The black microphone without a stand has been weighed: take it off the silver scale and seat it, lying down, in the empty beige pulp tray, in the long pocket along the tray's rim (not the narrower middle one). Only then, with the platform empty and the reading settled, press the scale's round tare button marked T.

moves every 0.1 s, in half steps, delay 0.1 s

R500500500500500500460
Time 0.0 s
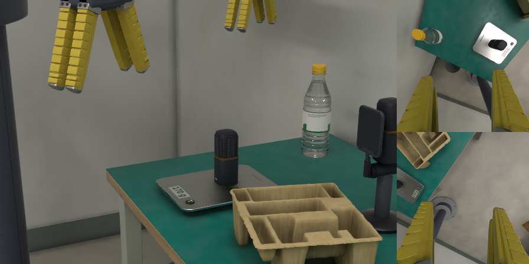C518 R468546459500600500447500415110e480511541 L530548590500600500447500415110e501499671

R508510514499498498460
R522528535501492496460
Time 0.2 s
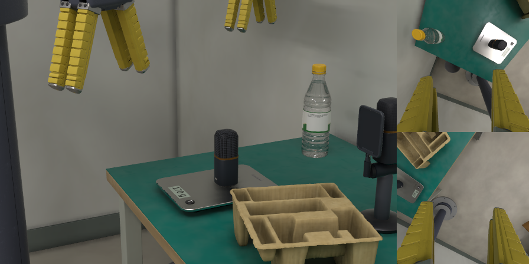C518 R469547460501600500447500415109e480512542 L530548590500600500447500415110e501499671

R533540553503478489500
R535546561506462478460
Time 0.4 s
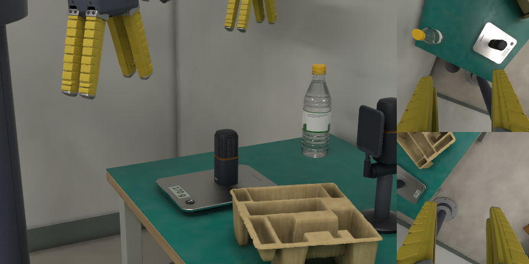C518 R472551466504600501453503412088e480515548 L530548590500600500447500415110e501499671

R534542563509452471471
R531538562508448469500
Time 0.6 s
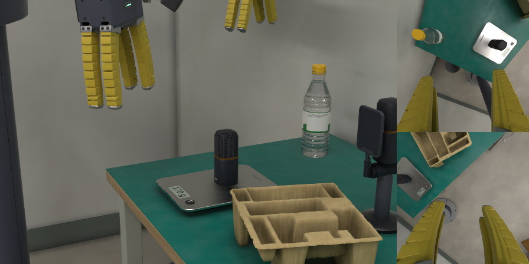C518 R477557474517598507475511404060e480514553 L530548590500600500447500415110e501499671

R529538562510450468500
R530538564511450466500
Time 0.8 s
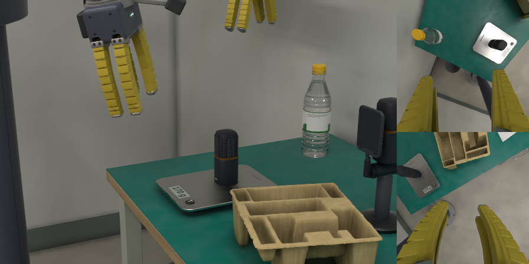C518 R479560479524596513490515402060e481511556 L530548590500600500447500415110e501499671

R531536568513452465500
R531536575513454463500
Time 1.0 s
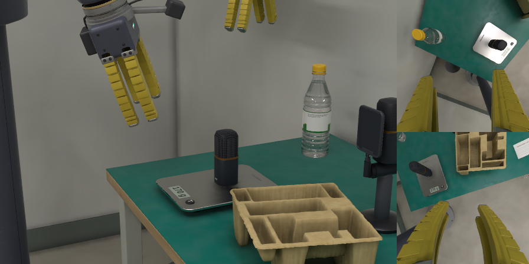C518 R482564486533592522510520403060e481506557 L530548590500600500447500415110e501499671

R530538579514456461500
R531542583514458459500e503454489
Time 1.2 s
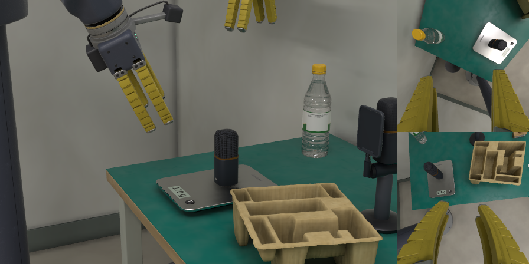C518 R485568495541585533529522407060e482502558 L530548590500600500447500415110e501499671

R532542589513462455500e502446479
R534542594514468453500e501458475
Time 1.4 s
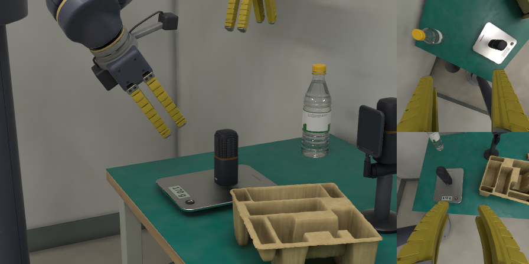C518 R489573504549576543545520413060e482497556 L530548590500600500447500415110e501499671

R534544596512472451500e501482479
R534546594507478450500
